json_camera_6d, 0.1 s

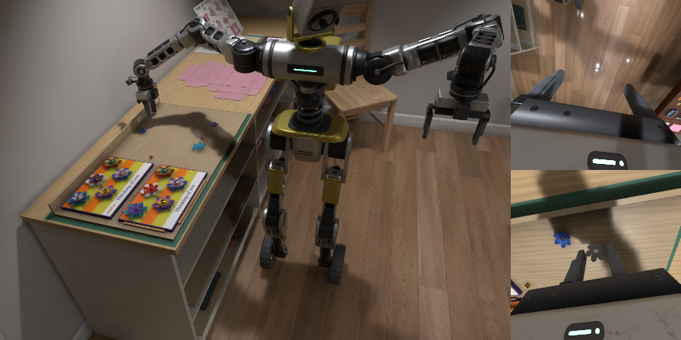R -458 -255 1728, 4 77 64, 22 -63 75, 38. L 508 -88 1022, 5 77 63, 95 15 -26, 110. Base. Camera 949, -4 -77 -63
{"right": {"position": [-0.458, -0.255, 1.728], "rotation": [-0.976, -0.110, 0.188, 0.215, -0.627, 0.749], "gripper": 0.038}, "left": {"position": [0.508, -0.088, 1.022], "rotation": [0.294, -0.614, 0.733, 0.955, 0.152, -0.255], "gripper": 0.110}, "base": [0.000, 0.000, 0.000]}

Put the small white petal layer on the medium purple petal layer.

{"right": {"position": [-0.451, -0.221, 1.685], "rotation": [-0.992, -0.044, 0.120, 0.121, -0.631, 0.766], "gripper": 0.037}, "left": {"position": [0.509, -0.088, 1.022], "rotation": [0.294, -0.614, 0.733, 0.955, 0.153, -0.255], "gripper": 0.110}, "base": [0.000, 0.000, 0.000]}
